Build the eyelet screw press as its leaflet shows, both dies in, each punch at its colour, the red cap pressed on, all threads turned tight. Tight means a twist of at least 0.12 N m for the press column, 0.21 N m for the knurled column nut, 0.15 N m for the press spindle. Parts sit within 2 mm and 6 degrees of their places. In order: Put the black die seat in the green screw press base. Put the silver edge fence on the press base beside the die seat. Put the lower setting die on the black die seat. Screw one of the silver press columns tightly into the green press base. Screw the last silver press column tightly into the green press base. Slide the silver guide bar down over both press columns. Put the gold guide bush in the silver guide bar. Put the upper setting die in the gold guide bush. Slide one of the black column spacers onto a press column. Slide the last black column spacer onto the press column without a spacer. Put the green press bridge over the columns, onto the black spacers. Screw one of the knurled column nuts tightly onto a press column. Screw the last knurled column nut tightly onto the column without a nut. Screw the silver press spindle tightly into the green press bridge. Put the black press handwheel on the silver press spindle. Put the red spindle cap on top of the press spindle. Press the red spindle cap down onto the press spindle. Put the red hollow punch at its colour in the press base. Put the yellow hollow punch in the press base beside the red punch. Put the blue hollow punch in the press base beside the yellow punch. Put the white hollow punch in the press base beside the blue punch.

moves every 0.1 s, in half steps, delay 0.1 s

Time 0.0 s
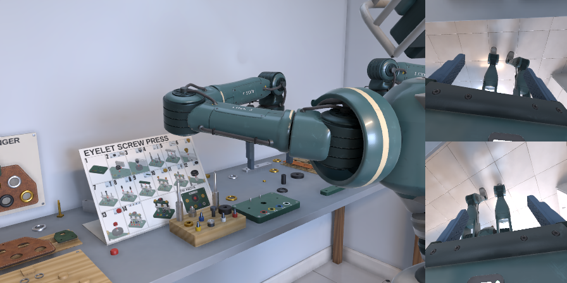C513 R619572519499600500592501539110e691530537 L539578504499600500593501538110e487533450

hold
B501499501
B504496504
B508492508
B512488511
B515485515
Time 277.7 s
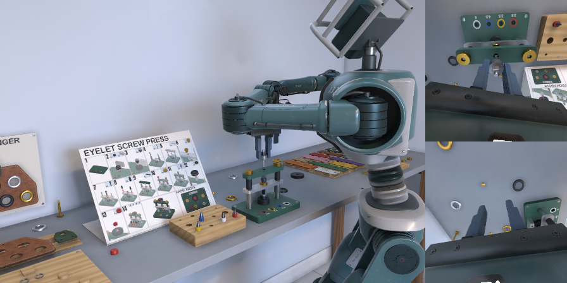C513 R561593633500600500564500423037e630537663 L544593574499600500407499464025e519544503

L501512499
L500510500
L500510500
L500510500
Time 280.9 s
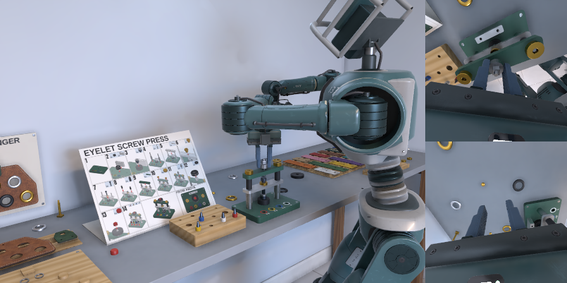C513 R561593633500600500564500423037e630537663 L544600573500600500599500486025e518544503

hold
hold
L500498500501454501510
L500498500501408501509
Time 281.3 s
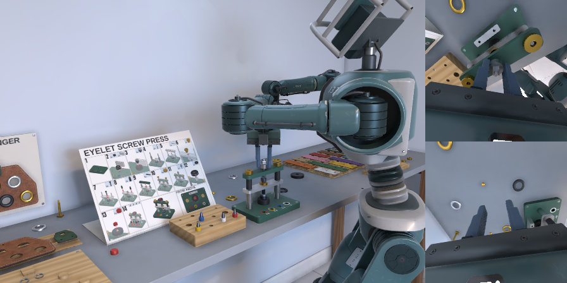C513 R561593633500600500564500423037e630537663 L544600573500600500599500486025e518544502

L500500500500392500500
L500502500500392500500
L500500500500392500500
L500500500500392500500
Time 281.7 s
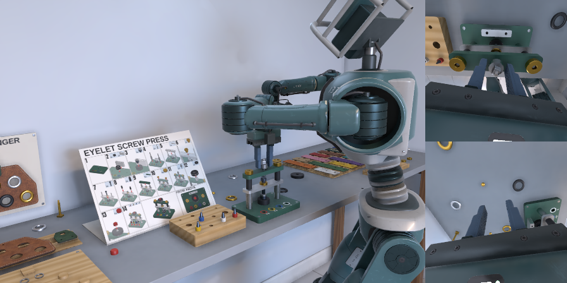C513 R561593633500600500564500423037e630537663 L544600573499600500579501562035e518545503

L500500500501392499500
L500500500501392499500
L500500500500392500500
L500502500500390500500
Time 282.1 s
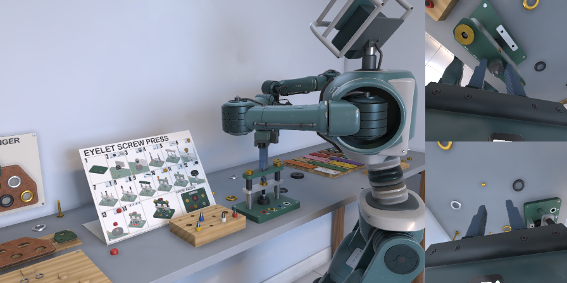C513 R561593633500600500564500423037e630537663 L544600573499600500508500600034e519545503

L500502500500392500500
L499500499501392499500
L500500500501390499500
L500500500500390500500
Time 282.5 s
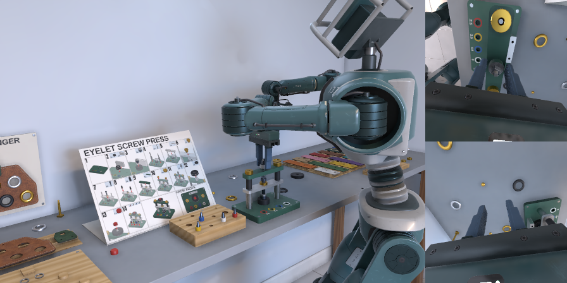C513 R561593633500600500564500423037e630537663 L544600573500600500432500574034e518546502

L500500500500392500500
L500500500500392500500
L500500500500392500500
L500500500500392500500
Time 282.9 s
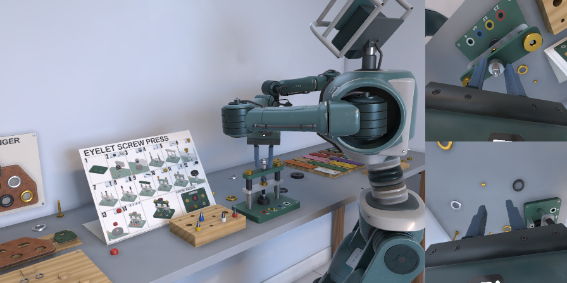C513 R561593633500600500564500423037e630537663 L544601573499600500400499491034e519546503

L500500500500392500500e501514501
L500500500500392500500
L500500500501390501500
L500500500501390501500
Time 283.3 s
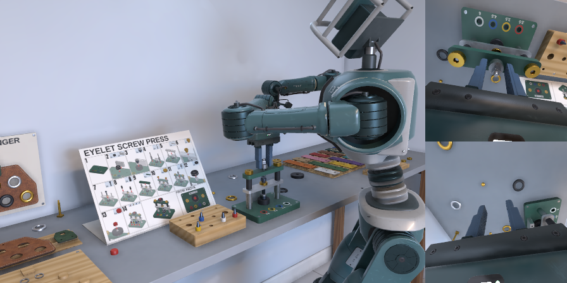C513 R561593633500600500564500423037e630537663 L544601573499600500431499427034e519549503

L500500500501392499500
L500500500501392499500
L500500500500390500500
L500500500500392500500
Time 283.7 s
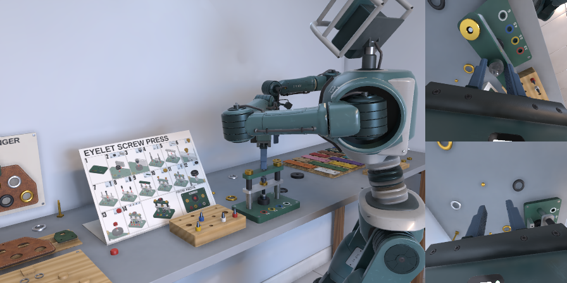C513 R561593633500600500564500423037e630537663 L544601573499600500507500400034e519550503

L500500500501392499500
L500500500501398499500
L500500500500436500500
L501500501500478500500
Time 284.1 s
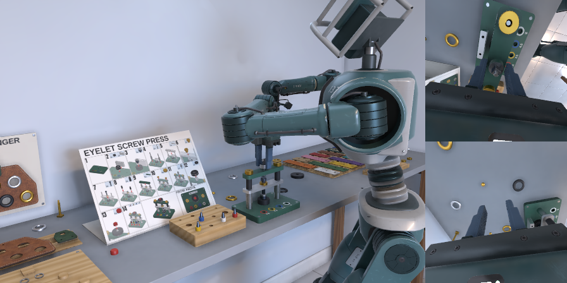C513 R561593633500600500564500423037e630537663 L544601573499600500575501434034e519552503

hold
hold
L500500500500500500466
hold
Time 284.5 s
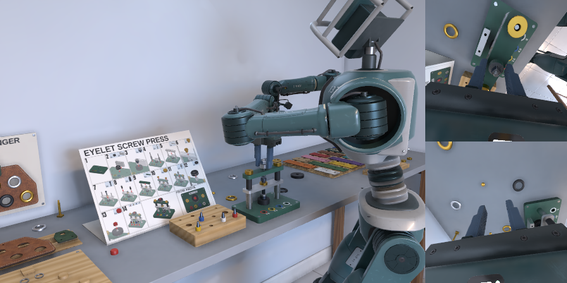C513 R561593633500600500564500423037e630537663 L544601573499600500576501435034e519552503

hold
hold
L500500500500508500500
L500500500500546500500
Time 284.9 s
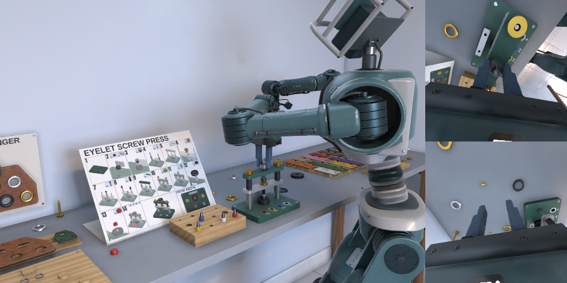C513 R561593633500600500564500423037e630537663 L544601573499600500576501435025e519552503

L500502500499586501500
L499502499499604501500
L499502499499608501500
L497502500499610501500
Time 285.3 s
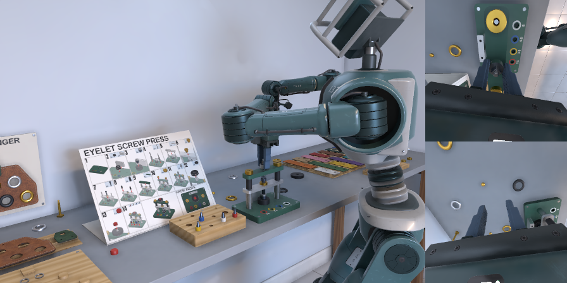C513 R561593633500600500564500423037e630537663 L544601573499600500522501403025e519550502

L499502501499610501500
L499502501499608501500
L499502501499608501500
L499502501499608501500
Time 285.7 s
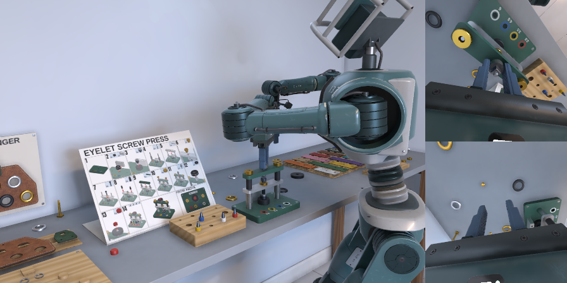C513 R561593633500600500564500423037e630537663 L544601573499600500444500417025e519548503

L499502501499608501500
L499502501499610501500
L499502501499610501500
L499502501499608501500
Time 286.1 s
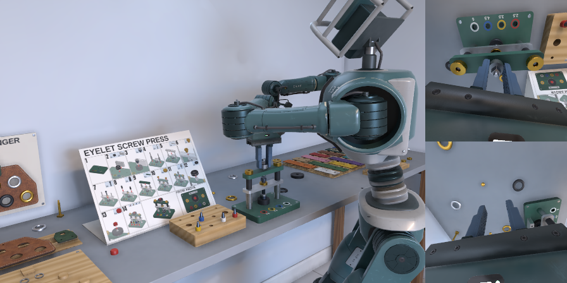C513 R561593633500600500564500423037e630537663 L544601573500600500401500485025e519547503

L499502501500610500500
L499502501501610501500
L500502500501608501500
L500502500499608501500
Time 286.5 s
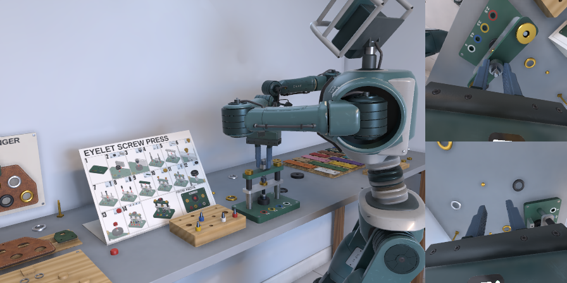C513 R561593633500600500564500423037e630537663 L544601573500600500428500570025e518546502

L500502500499610501500
L500502500500608500500
L500502500500608500500
L500502500500610500500
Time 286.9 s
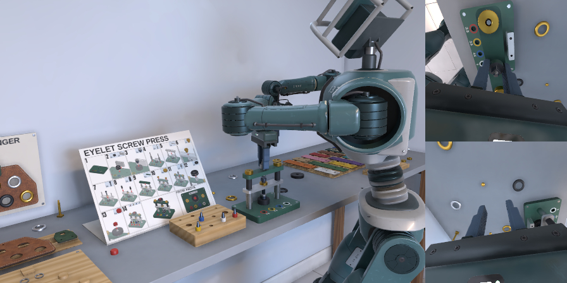C513 R561593633500600500564500423037e630537663 L544601573499600500492500600025e518545503

L500500500500610500500
L500500500500610500500
L500502500500608500500
L500500500499608501500
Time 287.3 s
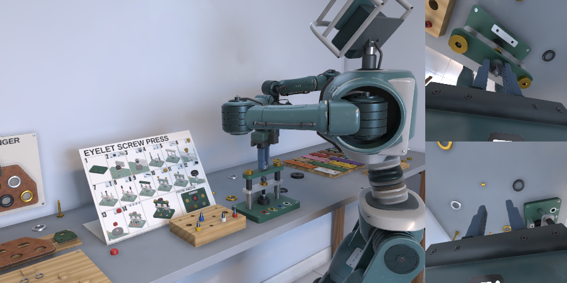C513 R561593634500600500564500423037e630537663 L544601574500600500568500573025e518545503

L500500500499610501500
L500500500500610500500
L500500500500602500500
L499500499499562501500
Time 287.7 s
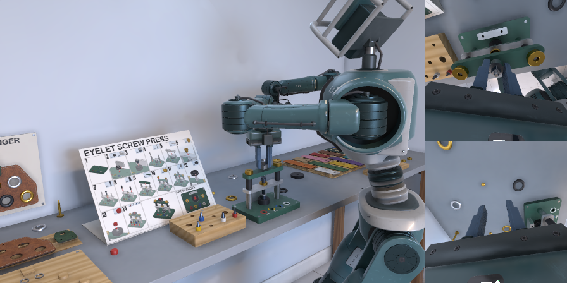C513 R561593633500600500564500423037e630537663 L544601574500600500600500501025e518544503

L499500499501522501500
hold
hold
L499500499499454501510
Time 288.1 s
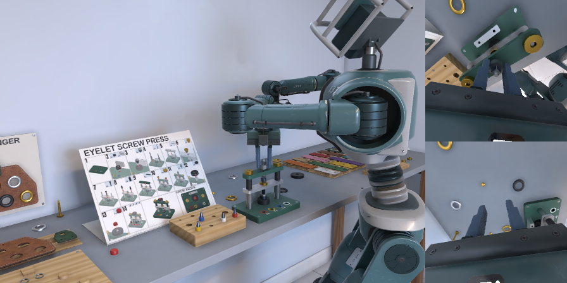C513 R561593634500600500564500423037e630537663 L544601574500600501598501482025e518544502

L499500499500408500509
L500500500500390500500
L501500501500392500500
L501500501500392500500
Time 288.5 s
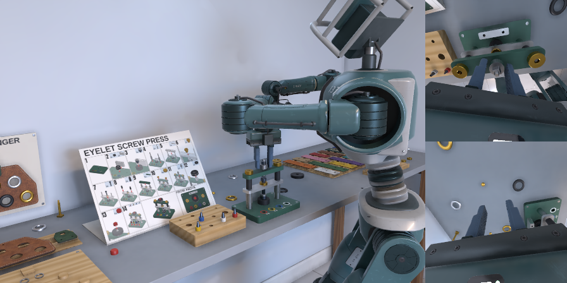C513 R561593633500600500564500423037e630537663 L544601573499600500584501554034e518544503

L500500500501390499500
L500500500501390499500
L500500500500392500500
L500500500500392500500
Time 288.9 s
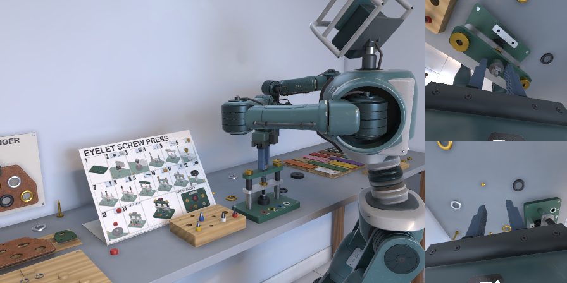C513 R561593633500600500564500423037e630537663 L544601573499600500528500596034e518545503

L500500500500392500500
L500500500500392500500
L500500500501390501500
L500500500503390500500
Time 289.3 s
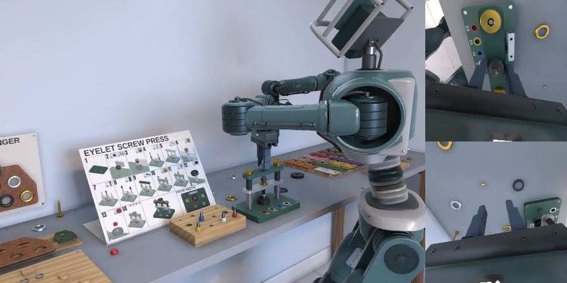C513 R561593633500600500564500423037e630537663 L544601573499600500449500586034e519545503

L500500500501390499500e500514497
L500500500500392500500
L500502500500392500500
L500500500500392500500
